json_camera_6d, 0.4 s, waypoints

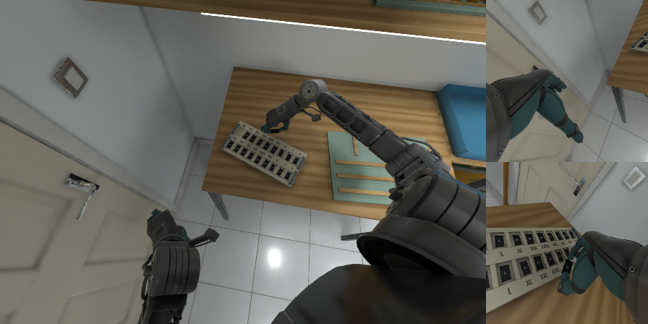R 127 -123 808, 0 41 91, -99 14 -6, 19, tips 17 23 107, 17 69 108, 7 45 63, -11 43 56. L -181 186 549, 0 41 91, 71 65 -29, 96, tips 15 12 123, 21 -106 124, 4 -106 125, -13 -107 122. Base. Head -45 66. Camera 756, 0 -41 -91
{"right": {"position": [0.127, -0.123, 0.808], "rotation": [0.156, 0.902, -0.402, -0.988, 0.142, -0.065], "gripper": 0.019, "thumb": [0.017, 0.023, 0.107], "index": [0.017, 0.069, 0.108], "middle": [0.007, 0.045, 0.063], "ring": [-0.011, 0.043, 0.056]}, "left": {"position": [-0.181, 0.186, 0.549], "rotation": [0.707, -0.645, 0.289, 0.707, 0.646, -0.287], "gripper": 0.096, "thumb": [0.015, 0.012, 0.123], "index": [0.021, -0.106, 0.124], "middle": [0.004, -0.106, 0.125], "ring": [-0.013, -0.107, 0.122]}, "base": [0.000, 0.000, 0.000], "head": [-0.785, 1.152]}

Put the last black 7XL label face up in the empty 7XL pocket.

{"right": {"position": [0.046, -0.141, 0.819], "rotation": [0.605, 0.731, -0.316, -0.796, 0.553, -0.247], "gripper": 0.004, "thumb": [0.016, 0.027, 0.105], "index": [0.018, 0.062, 0.106], "middle": [0.007, 0.045, 0.063], "ring": [-0.011, 0.043, 0.056]}, "left": {"position": [-0.180, 0.185, 0.549], "rotation": [0.708, -0.646, 0.287, 0.707, 0.646, -0.288], "gripper": 0.096, "thumb": [0.015, 0.012, 0.123], "index": [0.021, -0.106, 0.124], "middle": [0.004, -0.106, 0.125], "ring": [-0.013, -0.107, 0.122]}, "base": [0.000, 0.000, 0.000], "head": [-0.783, 1.152]}
